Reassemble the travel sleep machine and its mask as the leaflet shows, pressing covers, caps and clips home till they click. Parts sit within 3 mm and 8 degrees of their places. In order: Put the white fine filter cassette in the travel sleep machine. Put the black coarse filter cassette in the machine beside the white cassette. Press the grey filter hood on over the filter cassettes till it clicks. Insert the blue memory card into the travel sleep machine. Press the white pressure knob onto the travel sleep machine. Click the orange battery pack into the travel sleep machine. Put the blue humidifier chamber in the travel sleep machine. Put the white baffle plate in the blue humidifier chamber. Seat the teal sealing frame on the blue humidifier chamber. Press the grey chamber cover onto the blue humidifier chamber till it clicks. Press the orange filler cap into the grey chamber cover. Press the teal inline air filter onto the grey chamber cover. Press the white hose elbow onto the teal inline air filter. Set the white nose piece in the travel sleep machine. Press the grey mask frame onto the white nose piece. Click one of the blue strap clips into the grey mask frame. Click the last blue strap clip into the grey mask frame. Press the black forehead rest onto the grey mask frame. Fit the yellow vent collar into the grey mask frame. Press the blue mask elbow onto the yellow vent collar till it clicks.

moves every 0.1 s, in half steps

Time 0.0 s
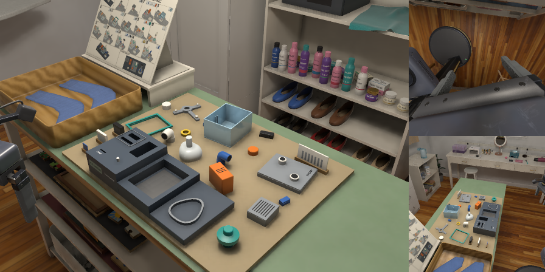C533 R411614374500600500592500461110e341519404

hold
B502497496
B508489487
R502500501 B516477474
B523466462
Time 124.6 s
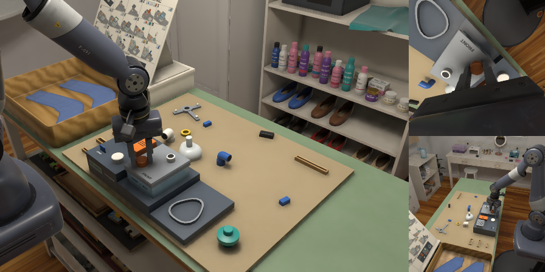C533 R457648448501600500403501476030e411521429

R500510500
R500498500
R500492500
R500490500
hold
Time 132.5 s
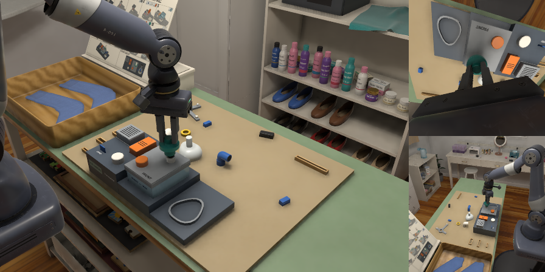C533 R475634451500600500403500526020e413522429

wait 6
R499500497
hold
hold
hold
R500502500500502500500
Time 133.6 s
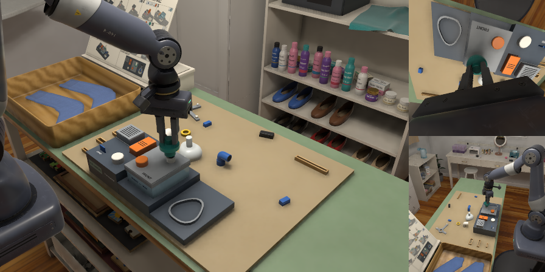C533 R475635451500600500404500526020e413522429

R502504501
R502506501500502500500
R501508498
R499512497
R498512499
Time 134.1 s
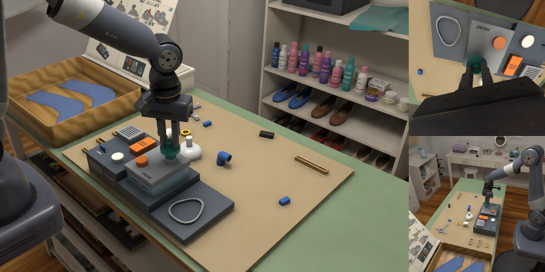C533 R475637451500600500404500528020e414523429

hold
hold
hold
R501508498
R501516498
R498512499
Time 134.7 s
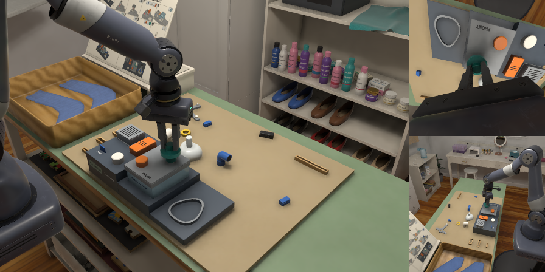C533 R475639451500600500404500528020e416524430

R498506499
R496512499501500498500
R494520498
R494526498
R492530497
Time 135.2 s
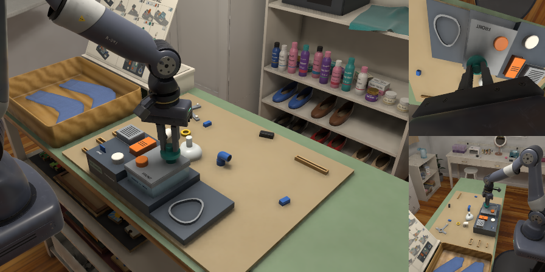C533 R475640451502600500404501528020e416523430

hold
R492530497499500502500
hold
hold
R494518498
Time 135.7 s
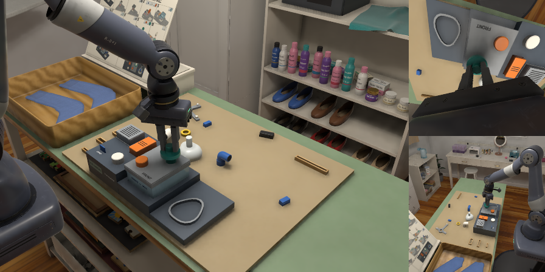C533 R475640451502600501404502527020e416523430

R496510499499500504500
R498504499
R498498499499500504500
R500492500
R500488500
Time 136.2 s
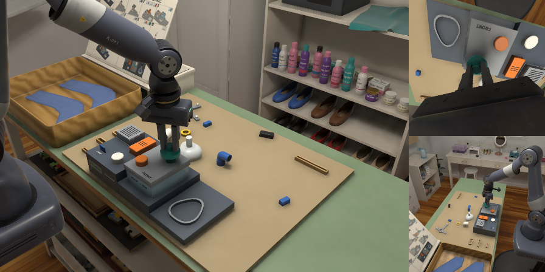C533 R475640451501600500404501527020e416524430

hold
hold
hold
hold
hold
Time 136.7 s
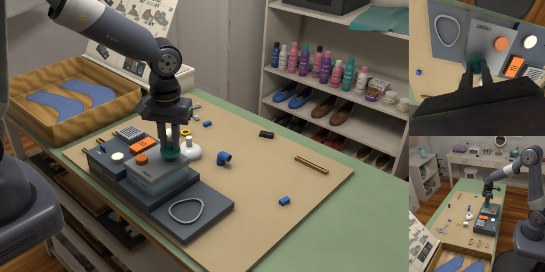C533 R475639451500600500404501527020e415523430

hold
R498502499
R498504499
R498504499
R498502499500500500510
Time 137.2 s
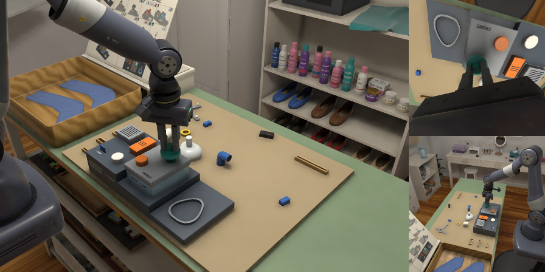C533 R475640451501600500404501527020e416524430

hold
hold
R501500498
hold
hold
hold
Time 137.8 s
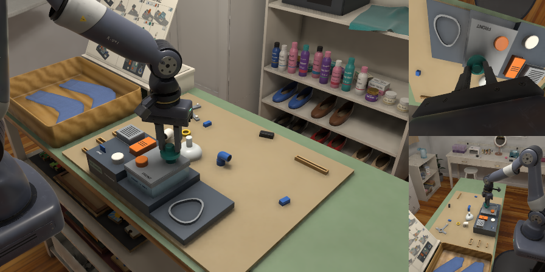C533 R475640451501600500404501527030e416524430

R498492499
R497482501
R497470508500502500500
R498464518500502500508
R495474545500506500500
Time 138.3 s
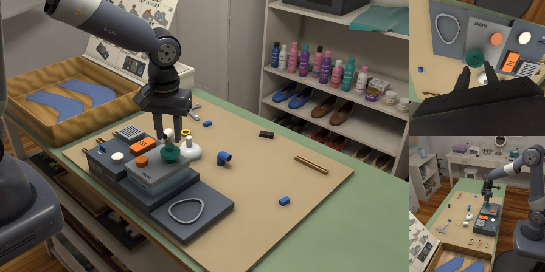C533 R475634453501600500404501528035e413522429

R493490571502508501500
R493498590501510503500
R490502598499512502500
R489512602500512500500
R489526602500512500500
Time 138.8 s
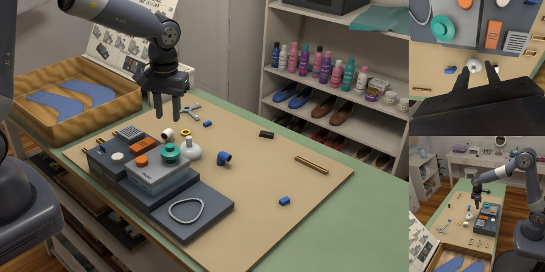C533 R472635480500600499408500539038e415526440

R491550601502512501500
R491572601503512499500
R490580592501512498500
R490576579500510500500
R494556555502506501500
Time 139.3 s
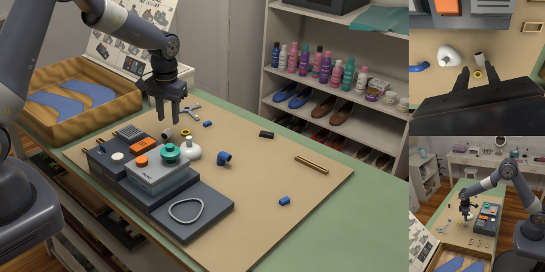C533 R470652503500600499412501547038e424538459

R497530528
R499510508503502499500
R500502500
hold
hold
R499498497
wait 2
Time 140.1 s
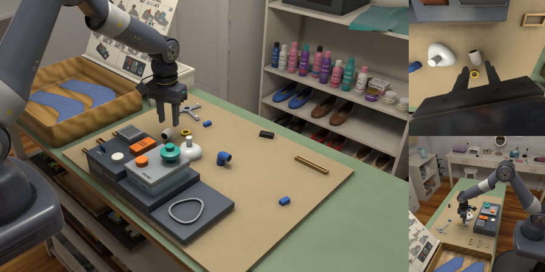C533 R470656507500600500413500549038e425541462

R499504497
R499512497
R501524498
R501534498
R499536497
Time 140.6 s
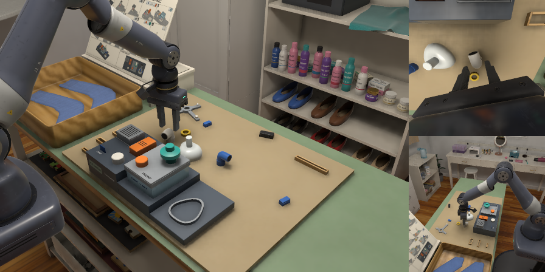C533 R470661507500600500413500549038e427544464

R499534497
R499526497
R500516500
R498508499
hold
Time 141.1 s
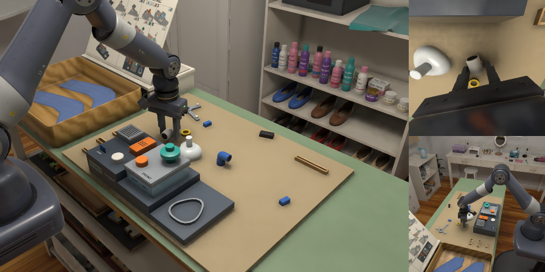C533 R470668507500600500413500549038e429547466

R499498497
R501498498500500500462
hold
hold
R499498497
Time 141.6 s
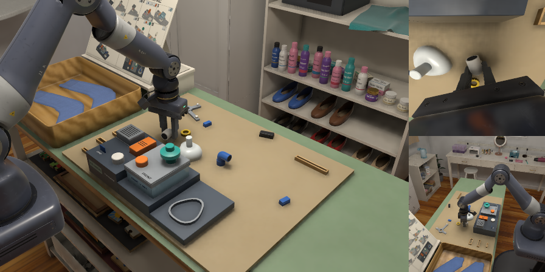C533 R470668507500600500413500549026e429547466

hold
hold
R500490494500494500500
R500476487500484500500
R502450475500466500500
R502428463500448500500
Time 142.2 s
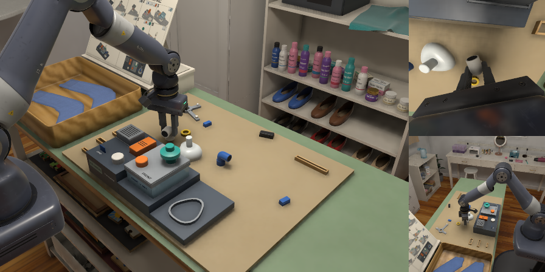C533 R470665505500600499409500541025e427543463

R503416453500436500500
R505410449500428500500
R505410447499426502500
R505410447499424502500
R503420446500424500500
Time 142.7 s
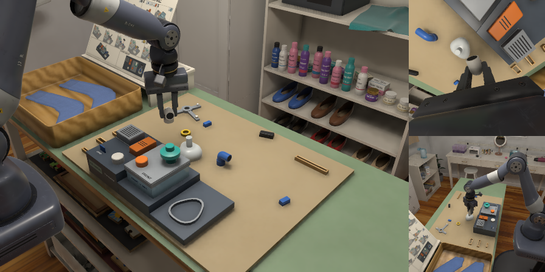C533 R472639491500600500404500472025e419530448

R503432448500424500500
R505458447500424500500
R505482447498424499500
R505494449498424499500
R505498449500424500500
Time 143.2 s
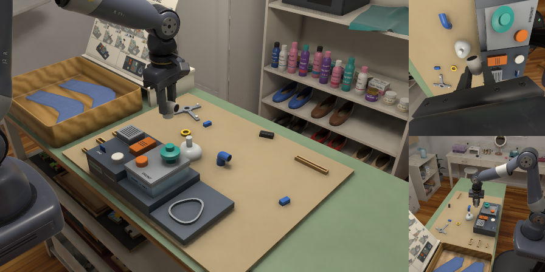C533 R473629478500600500440500420025e413524438

R505500447500424500500
R505500447500424500500
R505498449500424500500
R503500448498426499500
R503500446498424499500
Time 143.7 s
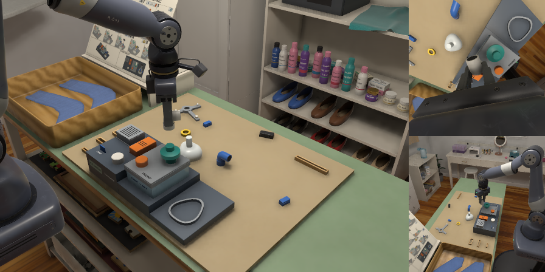C533 R474629463500600500515500401025e411522432

R505498449500426500500
R505500453500430500500
R503506459500440500500
R501510471500458500500
R501510484500476500500
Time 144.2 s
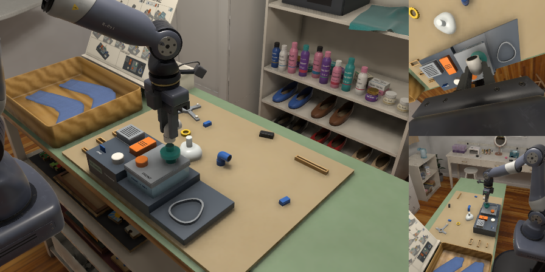C533 R475630451500600500566501425025e411521428

R500506494498490499500
hold
hold
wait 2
R498502499
R498504499502502501500
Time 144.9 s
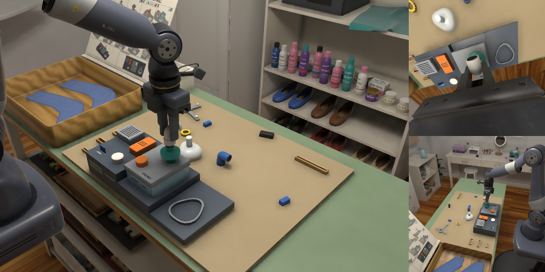C533 R475631451500600499570500428025e411522428

R498508499
R498510499
R498512499
R500510500
R500506500
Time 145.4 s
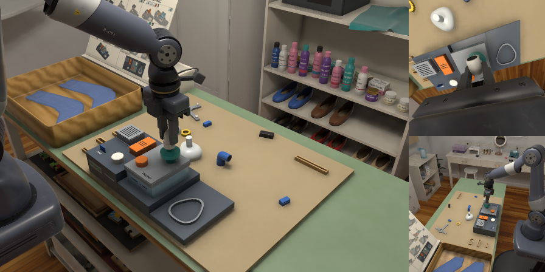C533 R475634451499600500569501428025e413522428

hold
hold
R498506499
R498514499
R498512499
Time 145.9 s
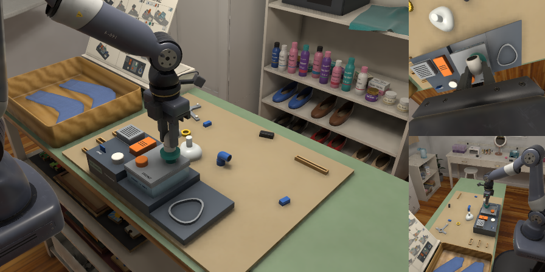C533 R475636451500600500569500428025e414523429

R499506497
R496514499501500498500
R494522498
R494526498
R492530497
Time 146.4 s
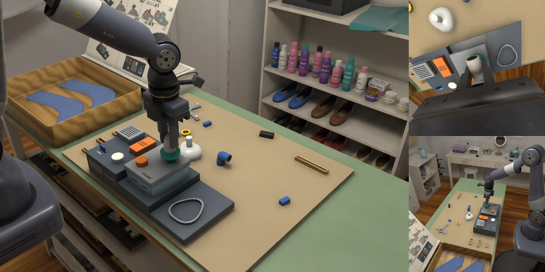C533 R475636451501600501569500428025e414522429

R492530497
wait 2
R494522498
R496512499
R498506499499500502500
R498500499
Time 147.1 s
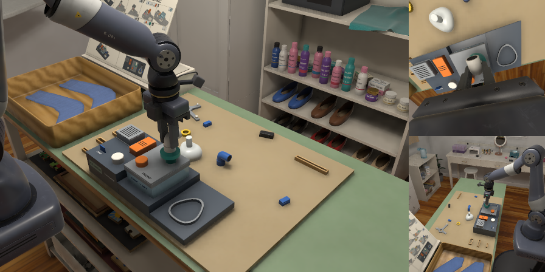C533 R475636451501600500569500428025e414523429

R498496499499500502500
R498492499
hold
R500494500
hold
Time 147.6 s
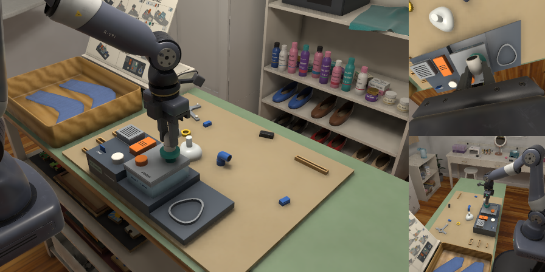C533 R475635451500600500569500428025e413522429

hold
hold
hold
hold
hold
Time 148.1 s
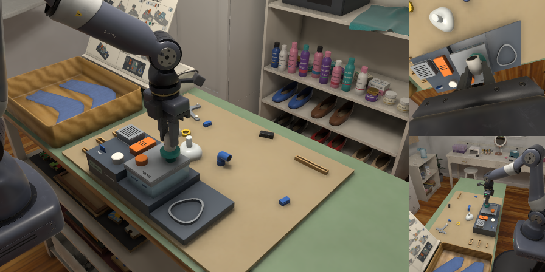C533 R475635451500600500569500428025e413522429

hold
R498502499
R498504499
R498504499
R498502499
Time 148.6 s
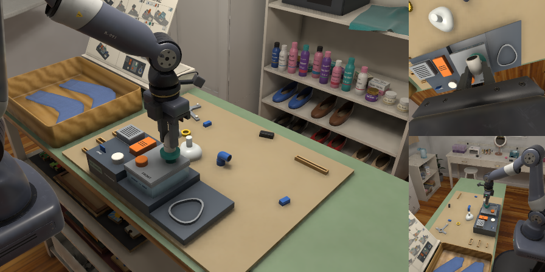C533 R475636451500600500569500428025e414523429

hold
hold
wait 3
R500502500499500502510
R500502500499500502509
hold
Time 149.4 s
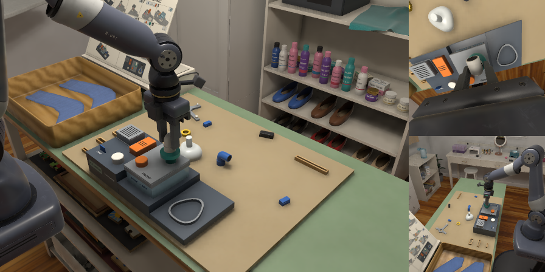C533 R475636451500600500569500428034e414523429

hold
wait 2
R499490497
R498478499
R498458499
R500444500
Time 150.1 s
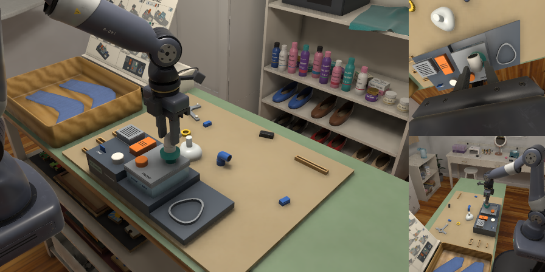C533 R475632451500600500569500428034e411522428

R502450507500504500500
R504470518500510500495
R513488542500522500500
R518498565500534500500
R523502584500542500500
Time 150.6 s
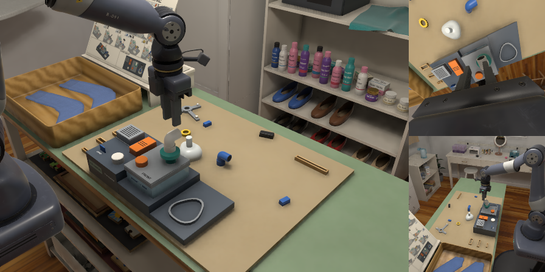C533 R477624460500600500557500418029e411522430

R526506593500546500500
R526526593502546501500
R525548589502546501500
R521568570500538500500
R516584552501528498500
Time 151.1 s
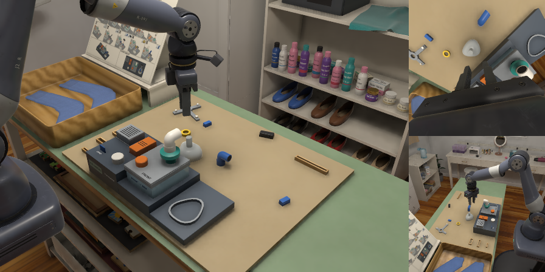C533 R484634483499600499519499402029e424531445

R508584528503516499500
R501576509
R498554499
R499528497
R499512497
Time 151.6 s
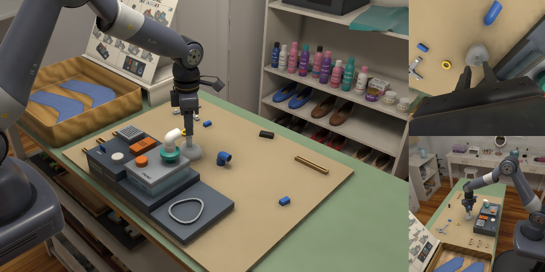C533 R485652487500600500512500401029e431539451

hold
R499498497
hold
hold
R499506497
R499518497
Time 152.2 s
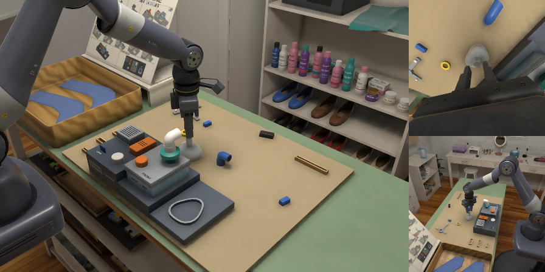C533 R485653487500600500512500401029e431539451

R499534497
R501542498
R499536497
R499524497
hold
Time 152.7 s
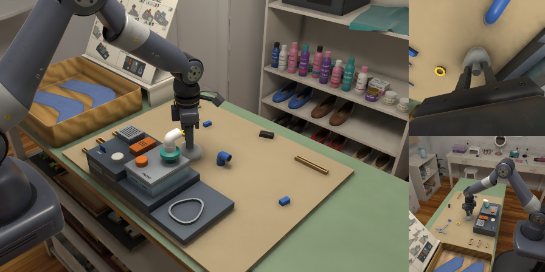C533 R485662487500600500512500401029e435543453

R500502500
R500498500500500500495
hold
R499498497500500500495
hold
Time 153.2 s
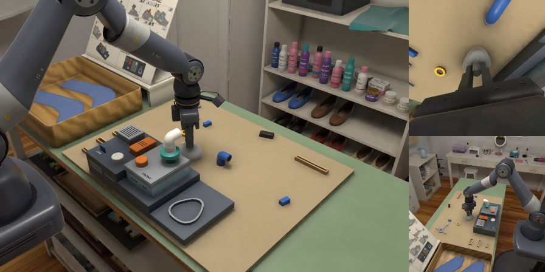C533 R485662487499600500512500401020e435544454

R498500499500500500495
hold
R498500499500500500495
hold
R499500497500500500495
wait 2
R499490497
R501478498
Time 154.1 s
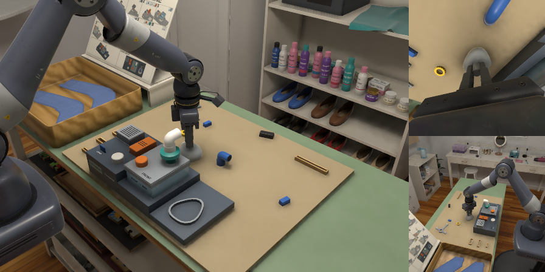C533 R485662487499600500512500401017e435543453

R500452500
R500426500
R498412499
R499412497
R499408491500504500500
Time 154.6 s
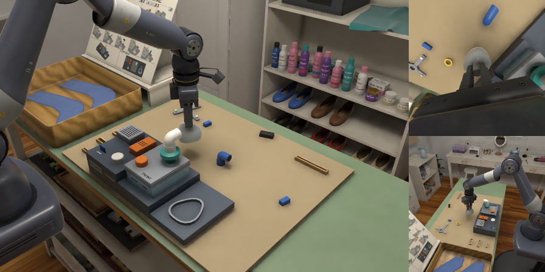C533 R485645487500600500512500401017e428535449

R499408478500510500500
R499408453500524500500
R500410430500538500500
R500416413500546500500
R498428404497548501500
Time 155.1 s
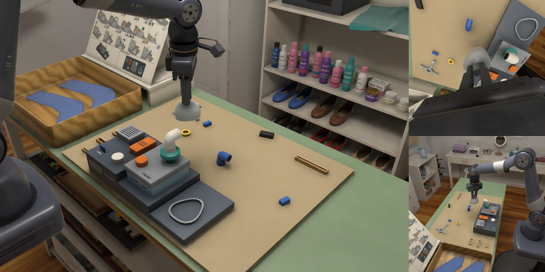C533 R485619473500600500485500401017e417525436

R499452403497550501500
R499478403500552500500
R499498403500552500500
R498514404500550500500
R499540403498550499500
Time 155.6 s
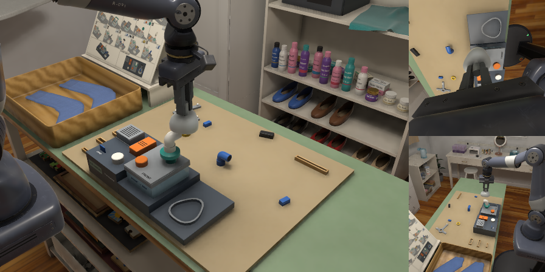C533 R485613446500600501441500420017e410521425

R499564403498550499500
R500580411500548500500
R501586422500542500500
R499588447498528499500
R499586472498514499500
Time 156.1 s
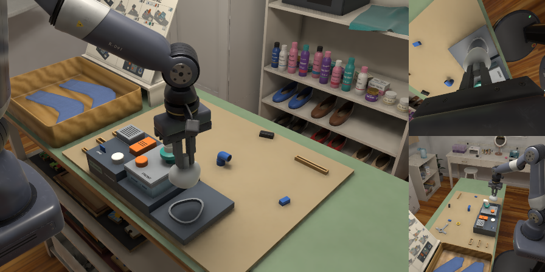C533 R485635425500600500414500449017e418524420

R499584489
R499578497
R497554501
R499528502
R500510500
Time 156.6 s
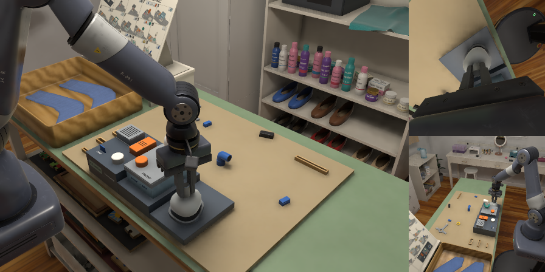C533 R485652423500600500413500451017e429530420

hold
hold
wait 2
R500500500
R498502499502500501500
R498508499
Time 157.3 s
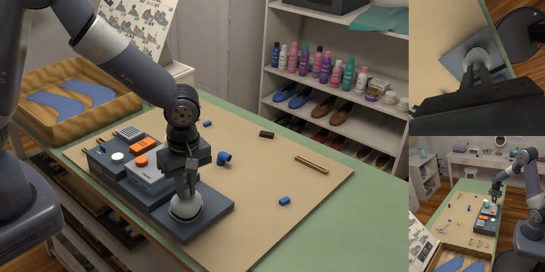C533 R485653423500600500413500451017e430530420

R498514499
R500518500
R500516500
hold
R498502499
hold
